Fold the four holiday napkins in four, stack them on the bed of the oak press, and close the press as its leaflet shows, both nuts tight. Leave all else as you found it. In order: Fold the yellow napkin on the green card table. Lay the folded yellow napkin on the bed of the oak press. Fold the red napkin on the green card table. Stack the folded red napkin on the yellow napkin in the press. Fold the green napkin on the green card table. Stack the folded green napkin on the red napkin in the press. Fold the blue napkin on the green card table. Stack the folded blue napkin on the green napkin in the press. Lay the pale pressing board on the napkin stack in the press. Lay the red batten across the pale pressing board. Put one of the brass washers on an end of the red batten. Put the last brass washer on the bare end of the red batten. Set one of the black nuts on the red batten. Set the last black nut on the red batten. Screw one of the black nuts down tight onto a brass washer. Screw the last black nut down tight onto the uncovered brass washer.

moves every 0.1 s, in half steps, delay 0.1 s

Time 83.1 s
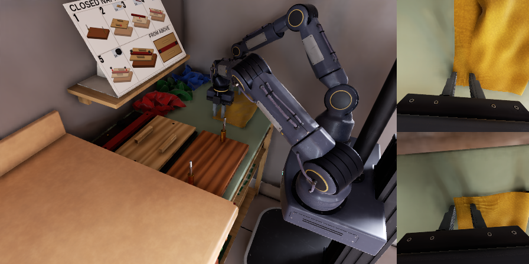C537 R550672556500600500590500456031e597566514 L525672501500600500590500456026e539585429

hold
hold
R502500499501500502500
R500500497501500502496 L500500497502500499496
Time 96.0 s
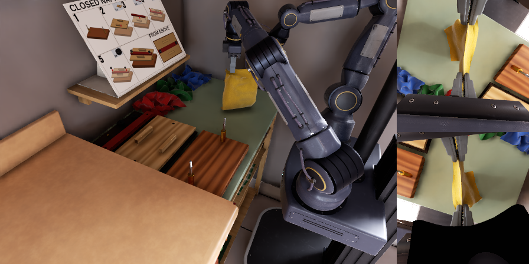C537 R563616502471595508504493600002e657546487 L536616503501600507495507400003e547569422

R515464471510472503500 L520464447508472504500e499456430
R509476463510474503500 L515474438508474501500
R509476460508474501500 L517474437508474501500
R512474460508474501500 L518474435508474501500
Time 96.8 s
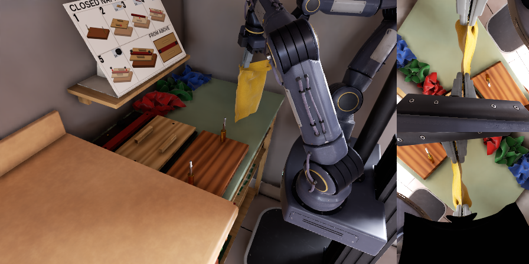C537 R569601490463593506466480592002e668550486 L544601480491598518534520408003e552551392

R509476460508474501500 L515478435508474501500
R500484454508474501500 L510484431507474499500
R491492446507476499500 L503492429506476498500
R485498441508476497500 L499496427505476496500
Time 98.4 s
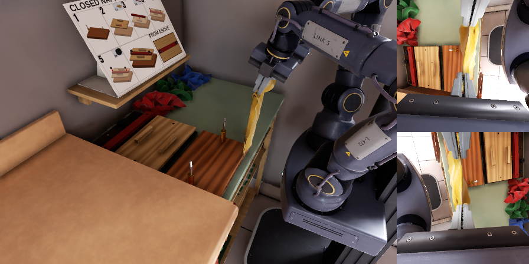C537 R559596445467594500418471549002e641544490 L544596422482595527581530450003e590549337

R475502438503494500500 L480502435500494500500
R477502437503494500500 L480502435502492499500
R476502440500494500500 L480502435502492499500
R475502438500492500500 L480500435500494500500
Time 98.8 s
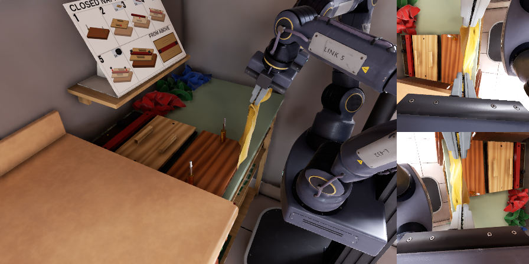C537 R553597431467594501416470545002e628543486 L539597408481595526584529454003e599552332

R477502442502494499500 L482500441500494500500
R486500463 L489500463
R496500488500498500500 L497500487
hold
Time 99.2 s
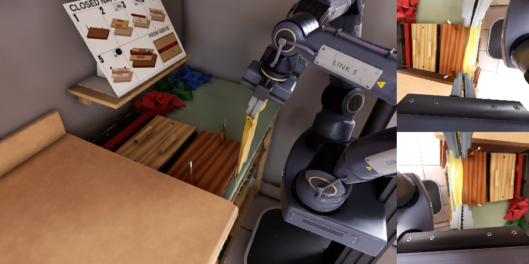C537 R548597420468595500414471542002e616544481 L535597396481594527586529457003e604555329

hold
hold
hold
R502498503
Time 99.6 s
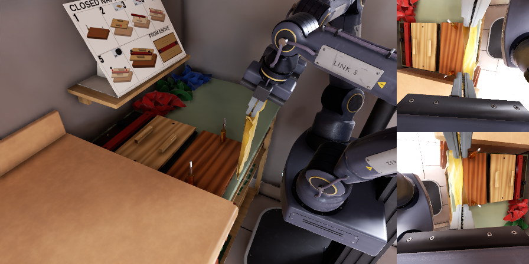C537 R548597420468595500414471542002e616544481 L535597396481595526586529457003e604555330

R504498505 L501500504
hold
hold
hold
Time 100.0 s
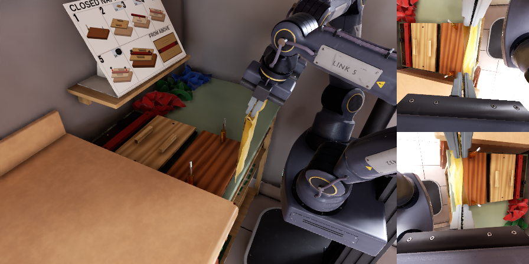C537 R548597420467595500414471542002e617544481 L535597396481595526586529457003e604554330

hold
hold
hold
hold
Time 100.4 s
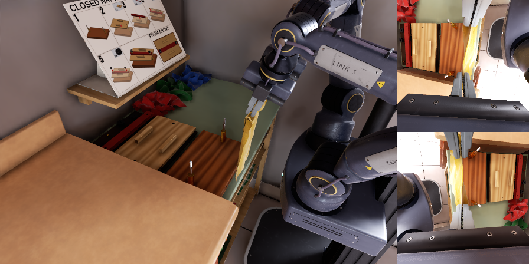C537 R548597420468595500414471542002e617544481 L535597396481595526586529457003e604554330

hold
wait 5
R504518499499502498500 L506516498499500498500
R508536497498504497500 L512536496499502496500
R509546495496504495500 L514546495498502494500
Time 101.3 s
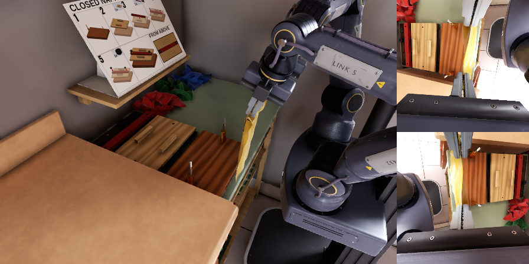C537 R549599420468595499414471542002e617544481 L535598396481595526586529457003e604555330

R505542496495502494500 L508544497496502495500
R473532514495502494500 L475532514495500494500
R439518532496500495500 L442516533498500494500
R420512544496500495500 L420512544498500494500
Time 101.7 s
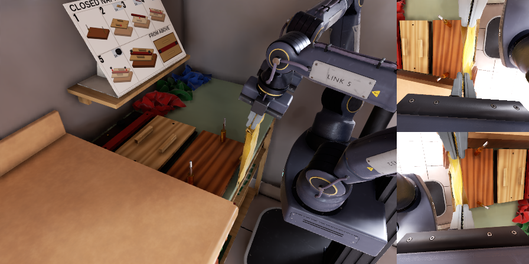C537 R548607420472596498414476545002e614544481 L535607396485596524586524456003e602553331

R420510544498500494500 L419510542496500495500
R420510544498500494500 L419510542496500495500
R425514540496500495500 L425512540499500496500
R436526535498500497500 L436526535499498496500
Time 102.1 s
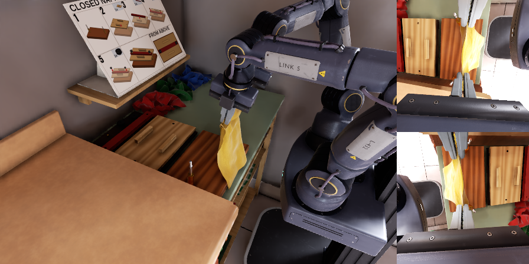C537 R530610429476597495413481545002e604548482 L518610405490597522587519455003e584546343

R448540528498500497500 L450540526498498497500
R456548524498500497500 L457548523498500497500
R456550524496500495500 L456550524498500497500
R456548524496500495500 L454548526498500494500
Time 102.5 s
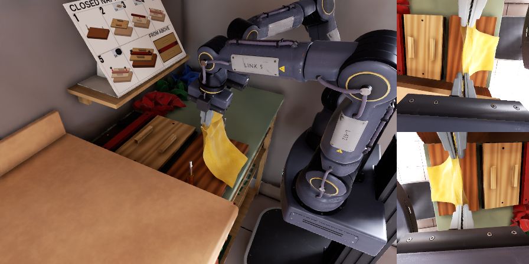C537 R518618436480598493412485546002e594553483 L505618411494598520588515455003e570545353

R454550526499500496500 L454548526498500494500
R456550524499500496500 L454550526498500497500
R454550526496500495500 L456550524498500497500
R454548526496500495500 L456548524498500497500
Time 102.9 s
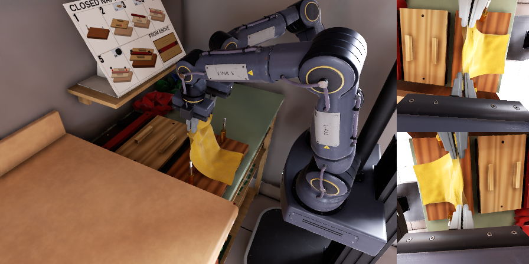C537 R508629441484598492412489546002e585559484 L495628417498598518588511454003e557547362

R454550526498500497500 L454550526496500495500
R456548524498500497500 L456550524498500494500
R459546522499500496500 L460546523499498496500
R474530515499500496500 L474528515499498498500
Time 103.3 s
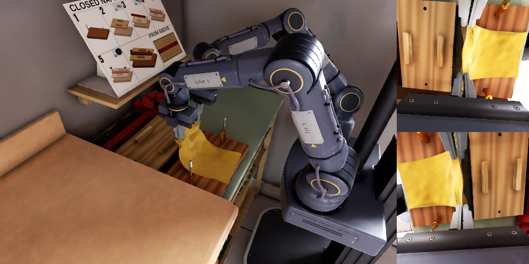C537 R497639446487599489411493546002e575567485 L485639422502599516589506454003e545553371

hold
hold
R504496499
hold
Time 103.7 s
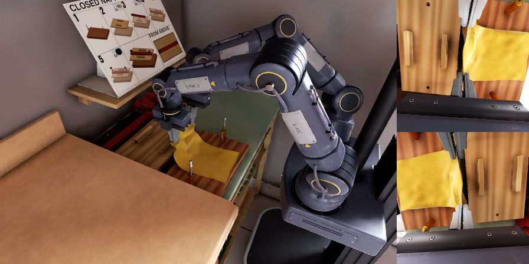C537 R494643448489599489411495546002e572571484 L482643424502599516589505455003e541556374

hold
R494498505 L494498505498500501500
R486498508502500499500 L485498509
R481500512504500499500 L480500513496500501500
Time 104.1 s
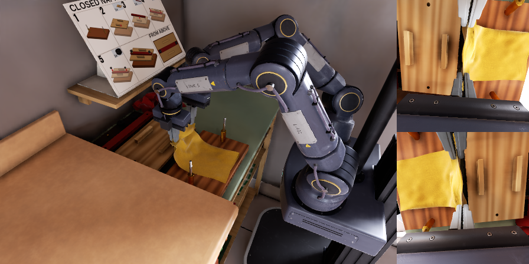C537 R493643448489599489411495546002e571572484 L481643424502599516589505455003e540556374

R485500507504500499500 L485500509496500501500
R510502497 L509502498
R533504487499500498500 L532504486497500500500
R545504480e517484515 L545504480
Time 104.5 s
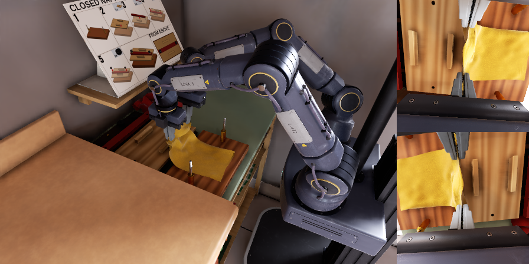C537 R491644449490599491411495546002e569573482 L478644425502599513589504454003e539557376

R547506479498500497500 L548506480498502497500
R547508479 L547506479
R547508479499500496500 L547508479499500496500
R545514480 L544512481
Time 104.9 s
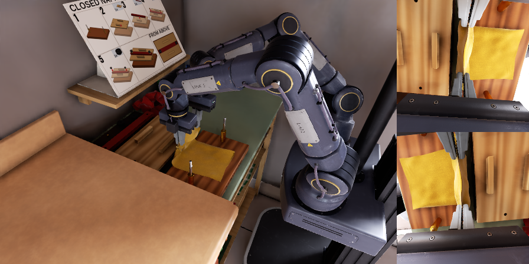C537 R500645445491599490411497546002e574569485 L487645421503599512588503453003e544554372

R542520483499500498500 L542520483
R542524483499500498500 L542524483499500498500
R542524483498500497500 L542526483
R541524481 L542524483499500498500
